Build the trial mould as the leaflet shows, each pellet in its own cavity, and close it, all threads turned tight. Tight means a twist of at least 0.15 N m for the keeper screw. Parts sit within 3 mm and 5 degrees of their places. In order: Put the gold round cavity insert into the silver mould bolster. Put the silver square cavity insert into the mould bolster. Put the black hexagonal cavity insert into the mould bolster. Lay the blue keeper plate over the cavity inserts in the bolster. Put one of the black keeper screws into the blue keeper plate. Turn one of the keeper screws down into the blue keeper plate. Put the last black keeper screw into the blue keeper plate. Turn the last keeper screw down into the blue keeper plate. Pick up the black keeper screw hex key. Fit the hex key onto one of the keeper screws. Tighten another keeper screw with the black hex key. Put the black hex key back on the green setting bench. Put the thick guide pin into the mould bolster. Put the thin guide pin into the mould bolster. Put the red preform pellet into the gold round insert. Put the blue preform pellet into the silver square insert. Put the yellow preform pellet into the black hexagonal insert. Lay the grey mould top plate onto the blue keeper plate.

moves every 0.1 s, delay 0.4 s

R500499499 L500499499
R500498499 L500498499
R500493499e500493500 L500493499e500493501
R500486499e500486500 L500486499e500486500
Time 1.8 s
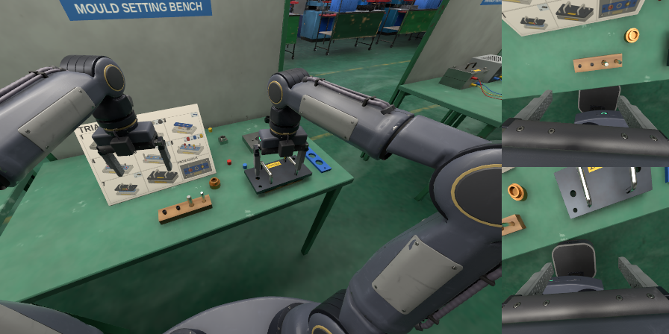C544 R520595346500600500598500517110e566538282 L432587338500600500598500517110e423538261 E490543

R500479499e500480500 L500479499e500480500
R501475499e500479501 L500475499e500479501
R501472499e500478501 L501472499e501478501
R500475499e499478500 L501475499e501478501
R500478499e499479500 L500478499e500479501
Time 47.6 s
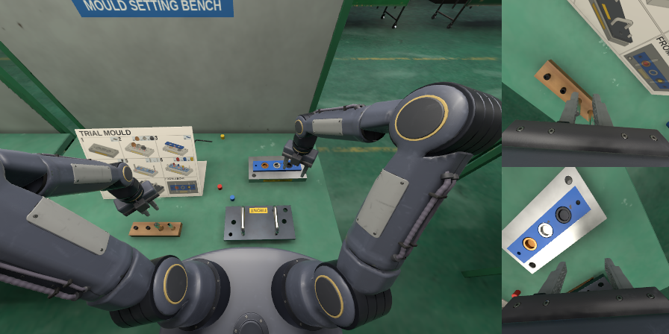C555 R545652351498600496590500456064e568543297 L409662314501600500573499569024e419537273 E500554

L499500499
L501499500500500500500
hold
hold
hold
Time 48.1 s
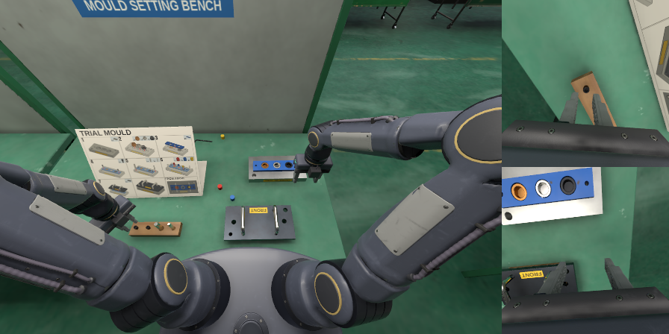C555 R551648340500600500600500500064e575538285 L394667305500600500551500586024e415539274 E500554

L500510500
L499520501
L499522501
L499515500
L500508498
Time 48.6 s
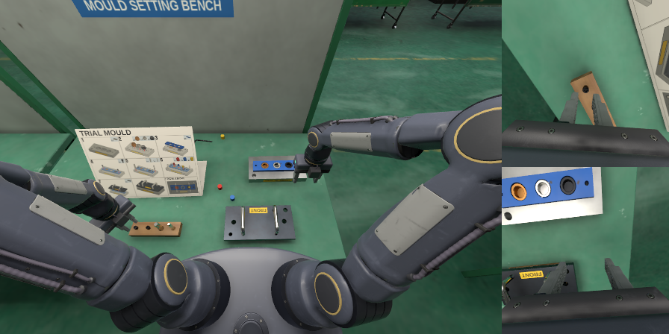C555 R551648339501600500600499500064e575538285 L394667305500600500551500586024e415539274 E500554

hold
hold
L501499500500500500477
hold
hold
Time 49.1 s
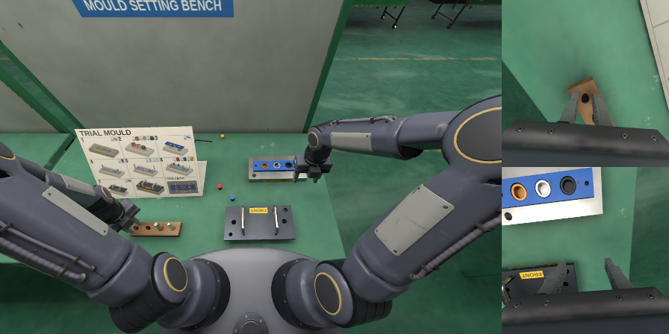C555 R551648339501600500600499499064e575538285 L393675306500600500551500586024e411544282 E500554

hold
hold
hold
hold
hold
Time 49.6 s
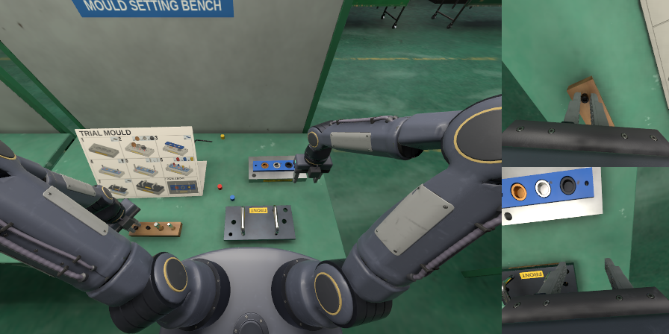C555 R551648339501600500600499499064e575538285 L393675306500600500551500586012e411544282 E500554

L500489499
L502480500
L511478505500497500500
L523482513500494500500
L535484521500491500500
L545484527500488500500
L552484530500486500500
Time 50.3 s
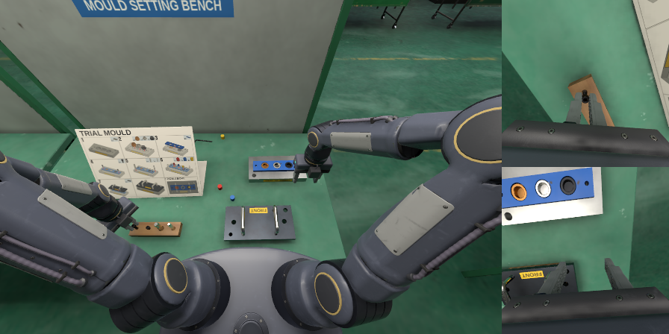C555 R551648339501600500600499499064e575538285 L394670306500600500550500586011e413542279 E500554

L556485533500484500500
L558486533500483500500
L560486533501482499500
L561488531501481499500
L562492530501479500500
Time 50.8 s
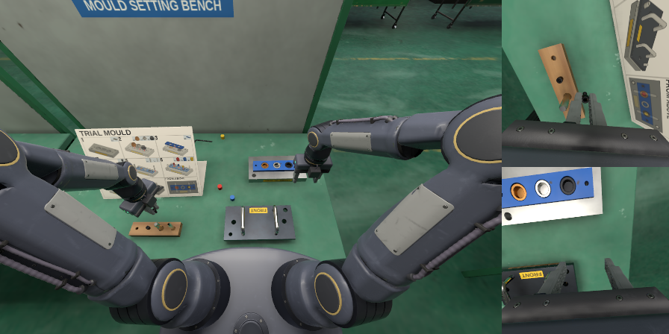C555 R551648339501600500600499499064e574538285 L415662319499600500532501595011e423537278 E500554

L563498530500479500500
L563502530500480499500
L560504532501483499500
L557505534501485499500
L557506537501487500500e539520528
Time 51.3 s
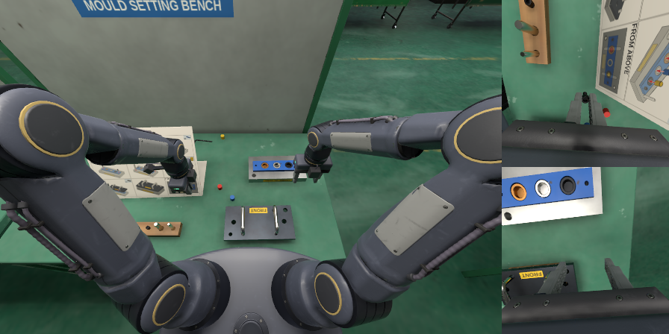C555 R551648339501600500600499499064e574538285 L447656336499600500498500600011e438536286 E500554

L557505539500488500500e538524527
L555505539500489499500
L554505538501489499500
L550506536501490500500
L543507532501491500500
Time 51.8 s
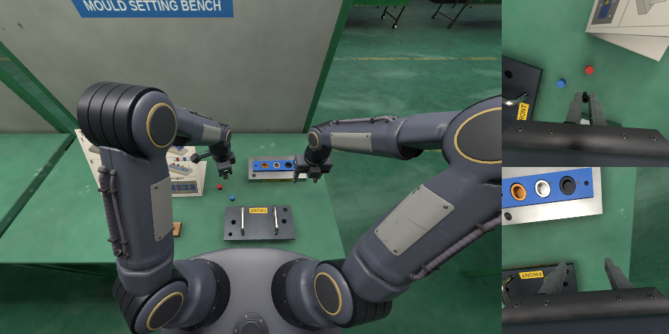C555 R551648339501600500600499499064e574538285 L478659354499600499470500596011e460543300 E500554

L528509522501493499500
L515509512501495499500
L505506504
L500502501500499500500
hold
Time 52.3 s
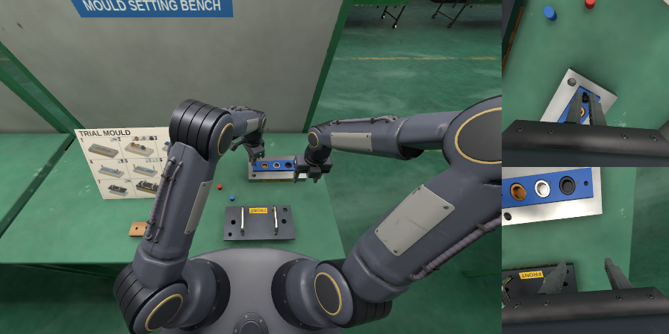C555 R551648339500600500600500499064e574538284 L505663372499600499453500588011e479559311 E500554

hold
L499499499
hold
hold
L498498499
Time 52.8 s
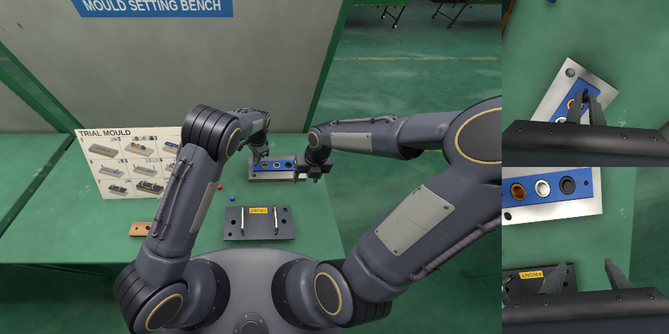C555 R551648339500600500600500499064e574538284 L507665374499600500450500587011e483563314 E500554

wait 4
L500501499
L500503499
L500504499
L499504499501500499500
L499504499
L499504499
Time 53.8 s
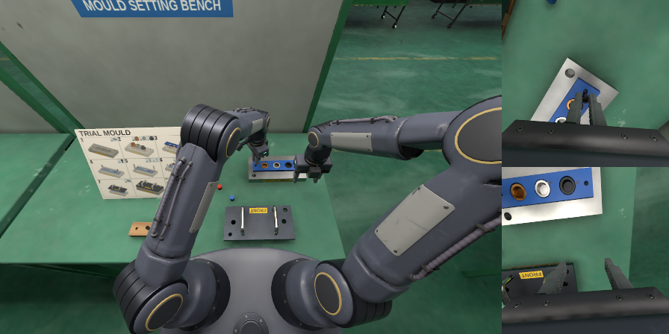C555 R551648339500600500600500499064e574538284 L507665375499600500450500587011e482563314 E500554

L499504499
L500504499
L500503499
L499503499
L499504499
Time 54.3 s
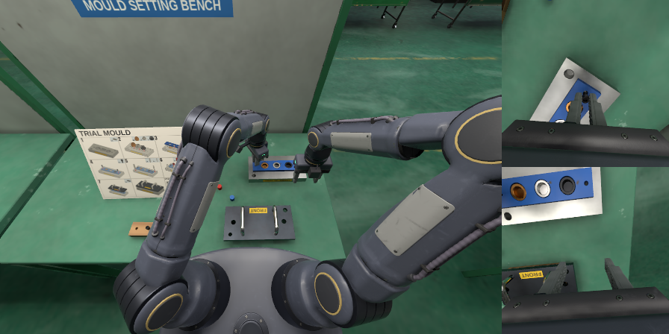C555 R551648339500600500600500499064e574538284 L507668375500600500450500587011e483564314 E500554

L499504498
L499503499
L499502499
L500502499
hold
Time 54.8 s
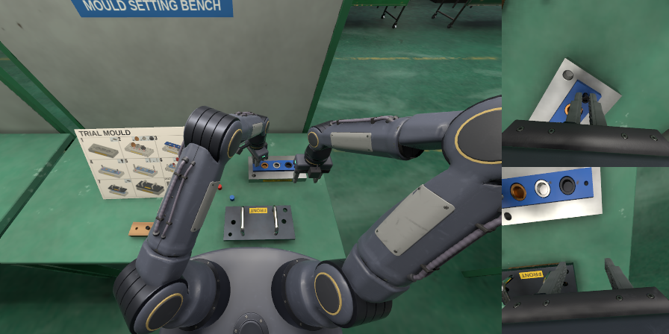C555 R551648339500600500600500499064e574538284 L507670375500600500450500587011e483565315 E500554

L500502498
L499499499
hold
hold
hold
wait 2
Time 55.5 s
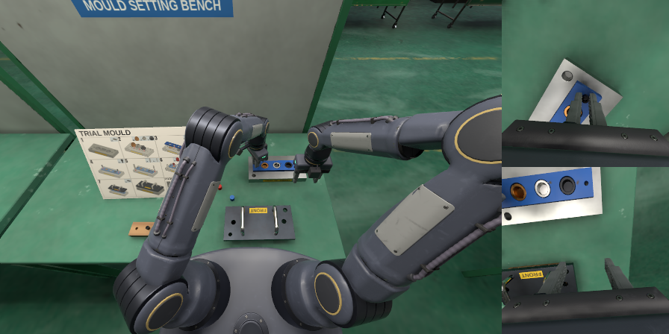C555 R551648339500600500600500499064e574538284 L507671375500600500450500587011e483566315 E500554

L500499498500507500500
L500499498500517500500
L500499498500529500500
L500499498500538500500
L500499498500548500500
L500499498500553500500
L500499498500556500500
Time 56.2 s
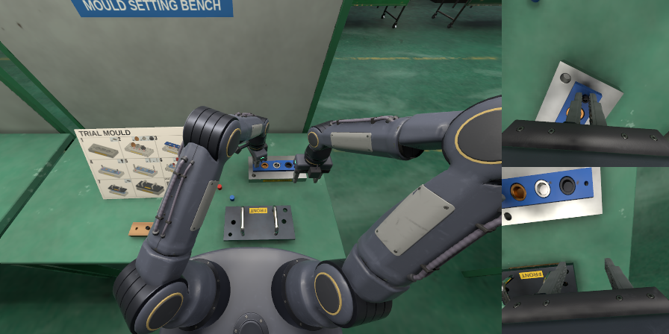C555 R551648339500600500600500499064e574538284 L507671374500600500465500594011e482566316 E500554

L500499498500557500500
L500499498499557500500
L500499498499558500500
L500499498499557500500
L500499498499557500500
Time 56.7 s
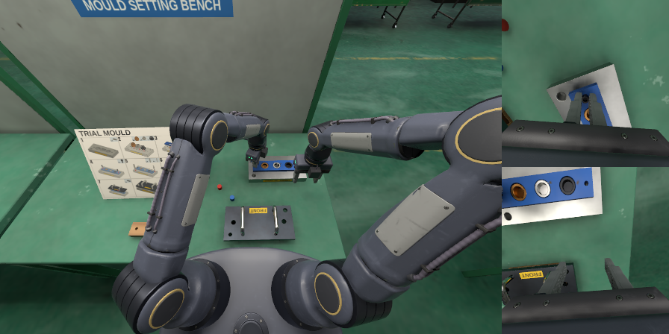C555 R551648339500600500600500499064e574538284 L507671374500600501551500586011e475566319 E500554

L500499498500556500500
L500499498500557500500
L500499498499556500500e482510509
L500499498499557500500
L500499498499557500500
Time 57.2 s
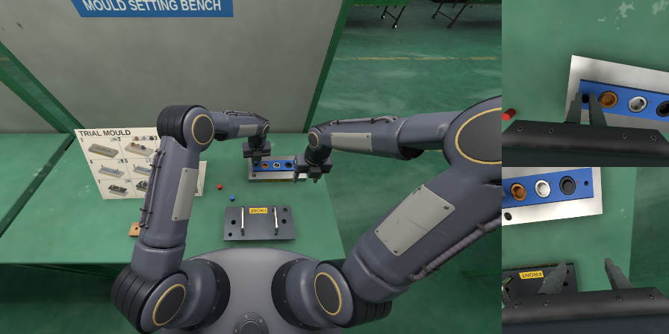C555 R551648339500600500600500499064e574538284 L507671374500600500600500499011e467568323 E500554

L500499498500556500500
L500499498500556500500
L500499498499556500500
L500499498499557500500
L500499498500557499500
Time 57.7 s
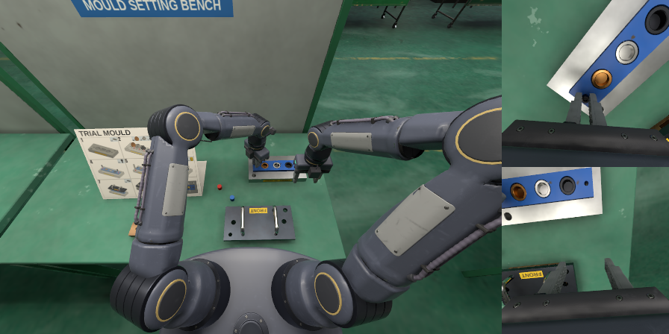C555 R551648339500600500600500499064e574538284 L507671374499600500551500414011e459572327 E500554

L500499498500557499500
L500499498499557500500
L500499498500556500500
L500499499500555500500
L500499499500551500500e490513505
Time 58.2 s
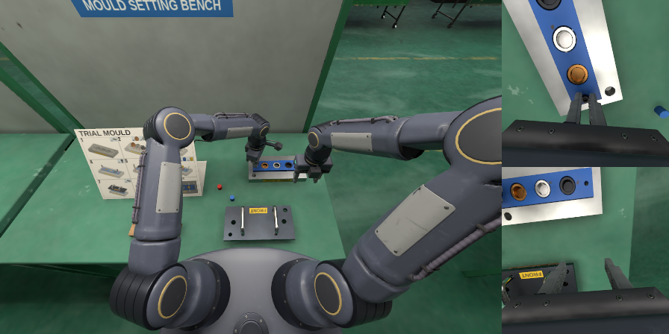C555 R551648339500600500600500499064e574538284 L507671374500600500453500412011e454576330 E500554

L500499499500542500510
L500499499500526500500
hold
hold
hold
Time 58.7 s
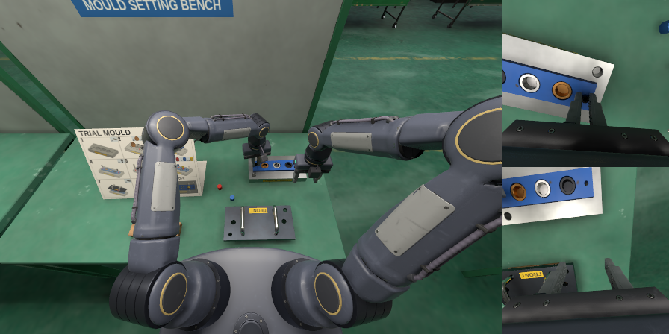C555 R551648339500600500600500499064e574538284 L507671374500600501401500489011e449581332 E500554

hold
L499500499500499500500
L499500499500492500500
L499499499500484500500
L499499499500473500500
L500499499500462499500
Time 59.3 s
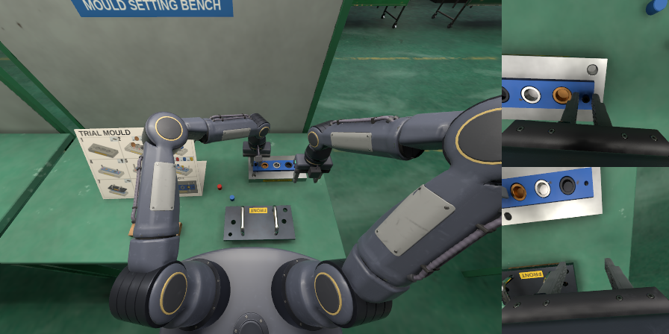C555 R551648339500600500600500499064e574538284 L507671375500600501400500504021e448582333 E500554

L500499499500453500500
L499499499500447500500
L500499499500445500500
L499499498500445500500
L500499499500445500500e508494497
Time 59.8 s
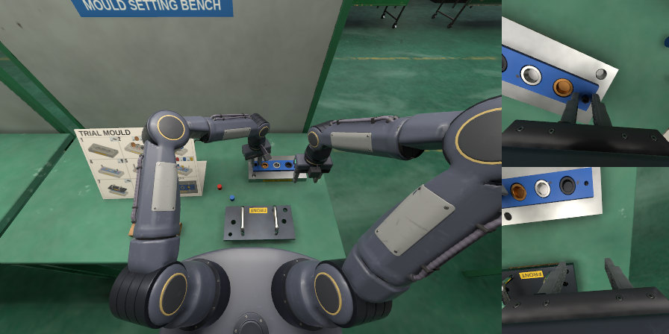C555 R551648339500600500600500499064e574538284 L507671375500600500409500459021e449580332 E500554

L499499499500443500500
L499499499500444500500
L500499499500444500500
L500499499500443500500
L499499499500443500500
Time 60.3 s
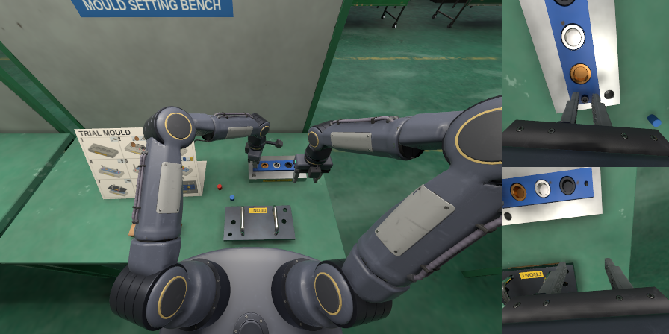C555 R551648339500600500600500499064e574538284 L507671374500600500486500401021e454576330 E500554

L499499499500445500500
L500499499500445500500
L500499499500443500500
L499499499500443500500
L499500499500444500500e512497495
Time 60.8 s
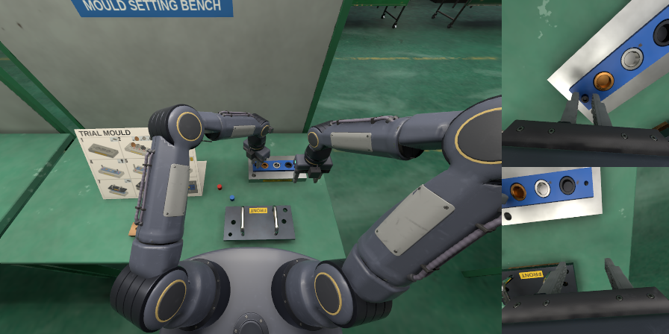C555 R551648339500600500600500499064e574538284 L507671374500600500577500436021e460571326 E500554

L499500499500445500500
L499500499500445500500
L500499499500444500500
L500499499500444500500
L500499499500445500500
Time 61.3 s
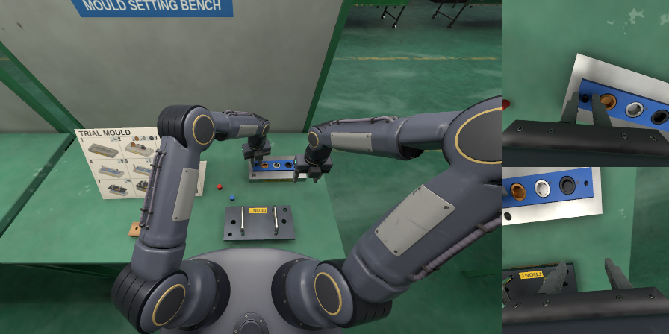C555 R551648339500600500600500499064e574538284 L507671374500600500595500532021e468568323 E500554

L499499499500445500500
L499499499500445500500
L499499499500449500500
L499499499500459500500
L499499499501475500500
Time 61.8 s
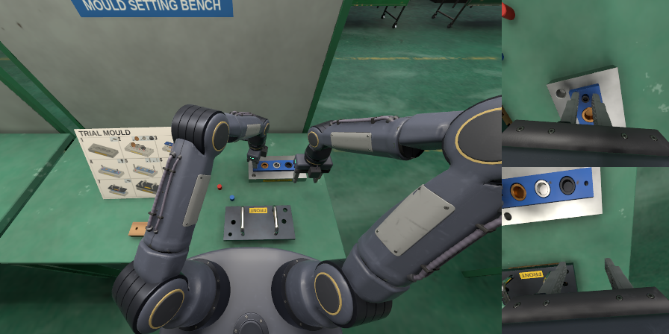C555 R551648339500600500600500499064e574538284 L507671375500600500523500597021e476566319 E500554

hold
L500499499500499500500
L499500499500500500479
L499500499
hold
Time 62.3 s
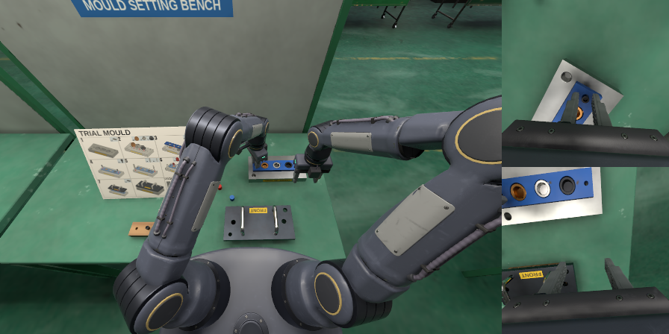C555 R551648339500600500600500499064e574538284 L507671374500600500453500588021e483566315 E500554

hold
hold
hold
hold
hold
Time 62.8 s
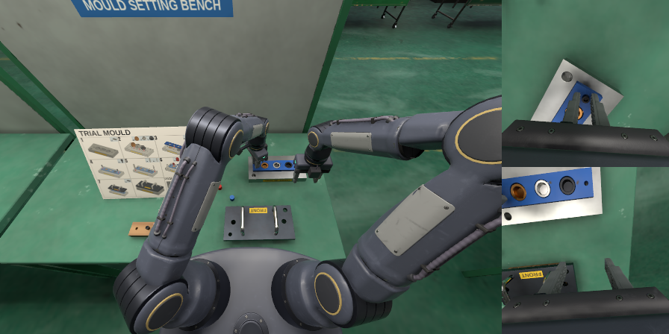C555 R551648339500600500600500499064e574538284 L507671375500600500453500588013e483566315 E500554

L500499498500517500500
L500499498500534500500
L500499498500545500500e483501509
L500499498500550500500
L500499498500554500500
L500499498499555500500
L500499498499554500500
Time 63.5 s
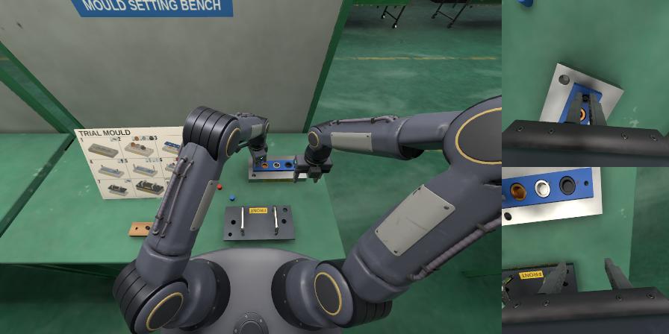C555 R551648339500600500600500499064e574538284 L507671375500600500475500597011e482566316 E500554

L500499498500554500500
L500499498500554499500
L500499498499553500500
L500499498499554500500
L500499498500553500500
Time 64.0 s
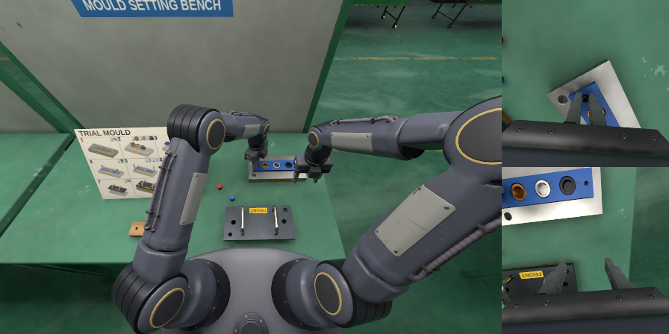C555 R551648339500600500600500499064e574538284 L507671374500600500563500578011e473566320 E500554

L500499499500554500500
L500499498499553500500
L500499498499554500500
L500499498500554500500
L500499498500553500500e485510508
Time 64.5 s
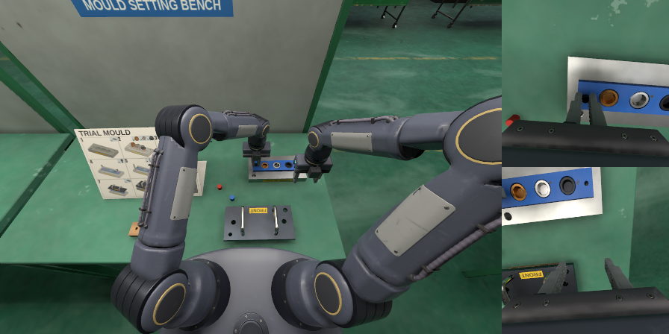C555 R551648339500600500600500499064e574538284 L507671374500600500600500491011e466568324 E500554

L500499498499554500500
L500499498499553500500
L500499498500553499500
L500499498500554499500
L500499498500554500500
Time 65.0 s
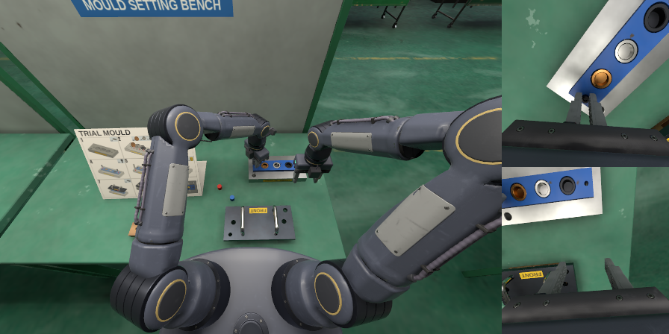C555 R551648339500600500600500499064e574538284 L507671374499600500549501413011e459572327 E500554

L500499498500554500500
L500499498499553500500
L500499498499554500500
L500499498500552500500
L500499498500547500500
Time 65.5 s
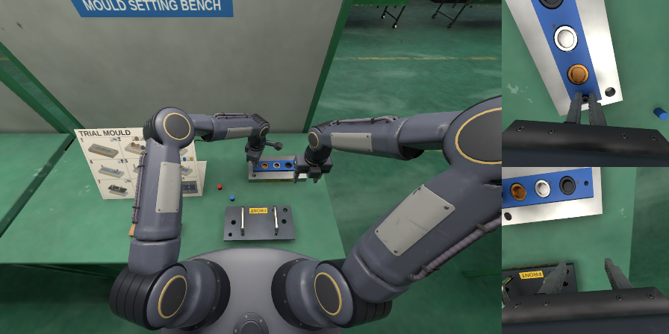C555 R551648339500600500600500499064e574538284 L507671374500600500455500410011e453577330 E500554

L500499498500540500510e493510504
L500499498500524500500
hold
L499500499499501500500
L499500500499497500500
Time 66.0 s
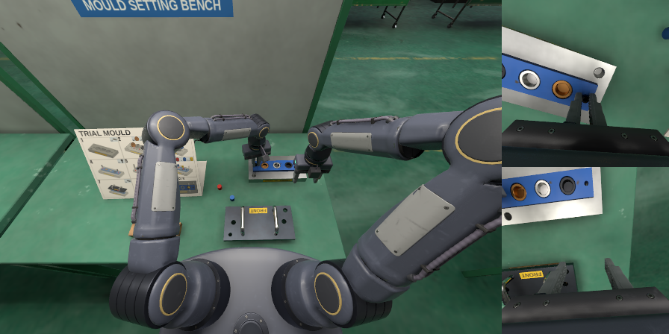C555 R551648339500600500600500499064e574538284 L507671374500600501402500483011e449581332 E500554

L499500500500484500500
L499499499501468500500
L500499499500456500500
L500499499500449500500
L499499499500447500500
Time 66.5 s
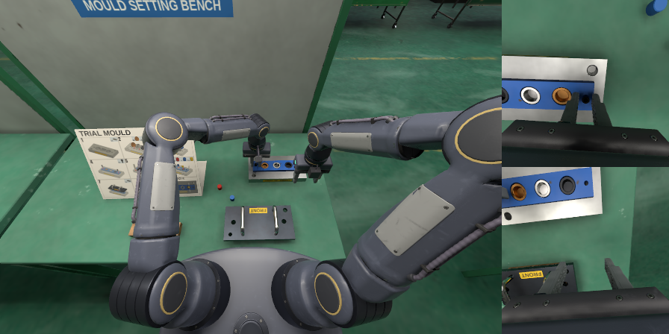C555 R551648339500600500600500499064e574538284 L507671374500600500400500503021e448583333 E500554

L499499499500447500500
L499499499500447500500e507494497
L500499499500447500500
L499499499500446500500
L500499499500447500500
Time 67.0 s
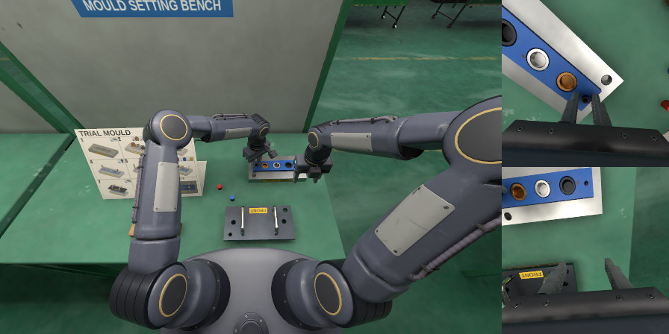C555 R551648339500600500600500499064e574538284 L507671374500600500427500432021e451579331 E500554

L500499499500446500500
L500499499500447500500
L499499499500448500500
L499499499500447500500
L499499499500447500500
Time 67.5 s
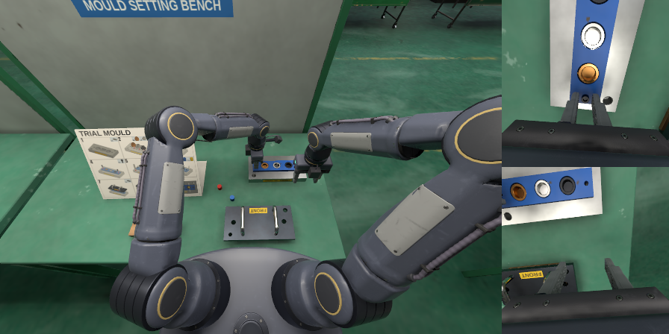C555 R551648339500600500600500499064e574538284 L507672374500600500514500401021e456574329 E500554

L500499499500447500500e511496496
L500500499500447500500
L499500499500448500500
L499499499500447500500
L500499498500447500500
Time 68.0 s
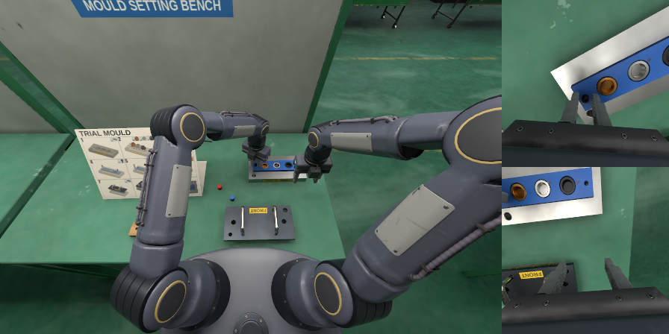C555 R551648339500600500600500499064e574538284 L507671375500600500590500455021e463570326 E500554

L500499499500447500500
L499500499500446500500
L499499499500447500500
L499499499500447500500
L500499499500446500500
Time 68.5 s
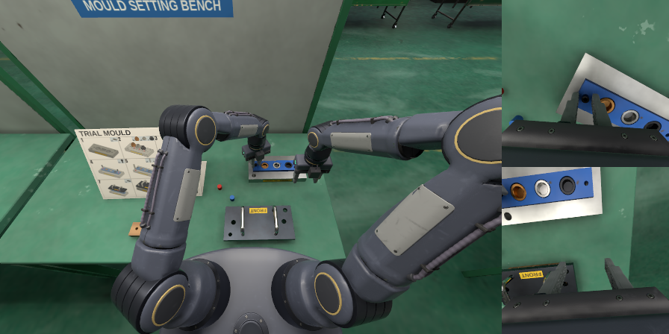C555 R551648339500600500600500499064e574538284 L507672374500600500587500548021e470567322 E500554

L499499499500448500500
L499499499500453500500e512501495
L499500499500460500500
L500500499500475500500
hold
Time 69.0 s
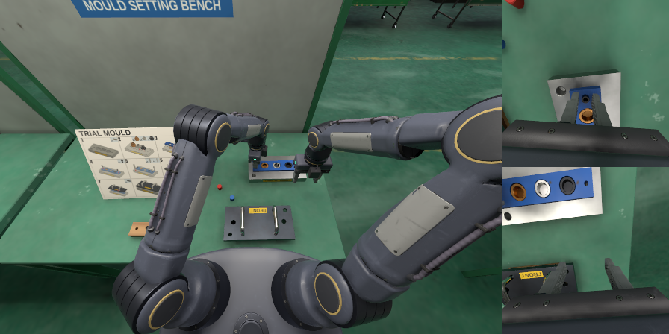C555 R551648339500600500600500499064e574538285 L507672374500600500508500600021e478566318 E500554

hold
L499499499500500500479
hold
hold
hold
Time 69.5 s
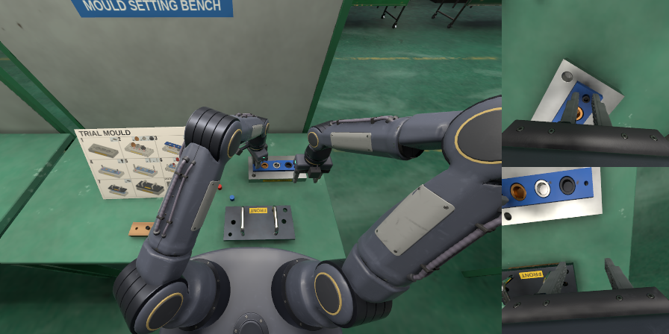C555 R551648339500600500600500499064e574538284 L507672374500600500453500588021e483566316 E500554

hold
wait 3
L499499498500516500500
L499499498500534500500
L499499498500546500500
L499499498500550500500
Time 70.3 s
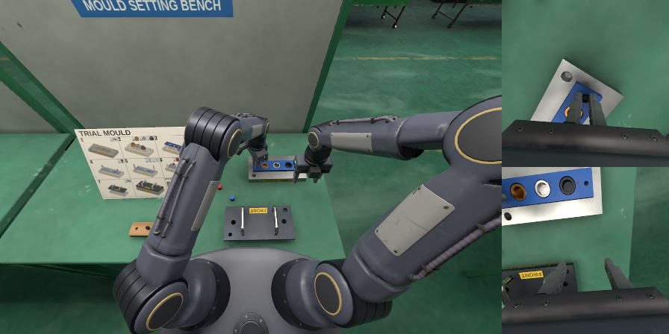C555 R551648339500600500600500499064e574538284 L507672375500600500453500588011e483566316 E500554

L499499498500554500500
L499499498500554500500
L499499499500555500500
L499499499500553500500
L499499499500554500500e481507511
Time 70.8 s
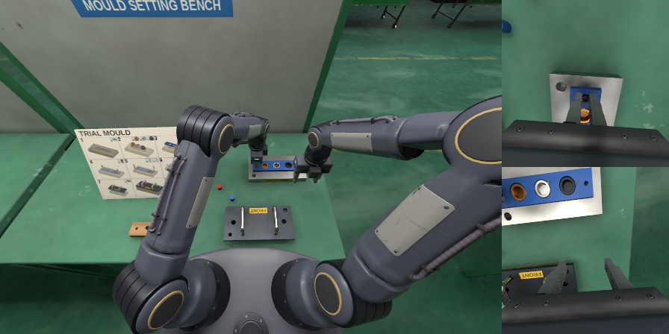C555 R551648339500600500600500499064e574538284 L507672374500600500510500600011e478566318 E500554

L499499499499553500500
L499499499499553500500
L500499499500552500500
L500499499500553500500
L500499499500553500500
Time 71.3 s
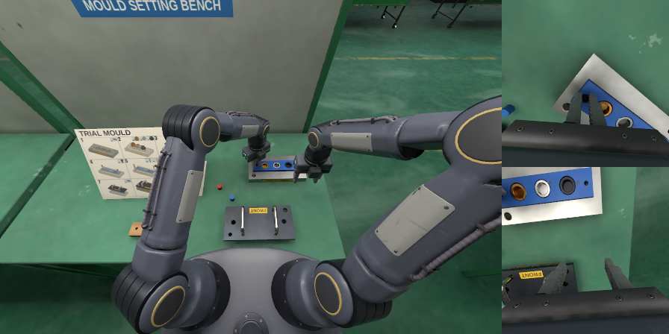C555 R551648339500600500600500499064e574538284 L507672374500600500588500547011e470567322 E500554

L500499499500553500500
L500499499500554499500
L500499499500553499500
L500499499500553500500
L500499499500554500500
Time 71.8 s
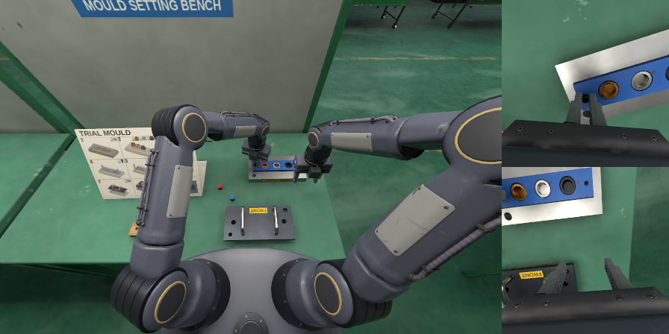C555 R551648339500600500600500499064e574538284 L507672374500600500589500455011e462571326 E500554

L500499499500553500500
L500499499500554500500
L500499499500554500500e488512506
L500499498500554500500
L500499498499553499500
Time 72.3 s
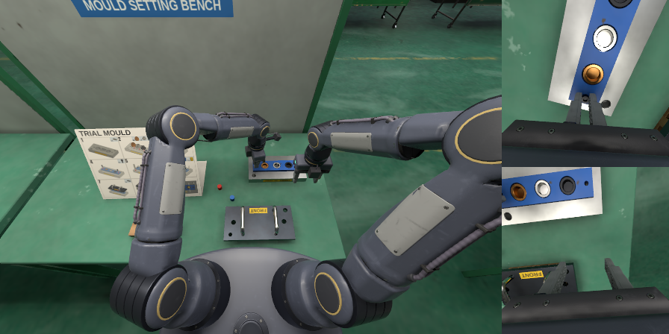C555 R551648339500600500600500499064e574538284 L507672374499600500513500401011e456574329 E500554

L500500498499553499500
L500500498500552500500
L500500498500547500500
L500500498500540500510
L500499498500524500500
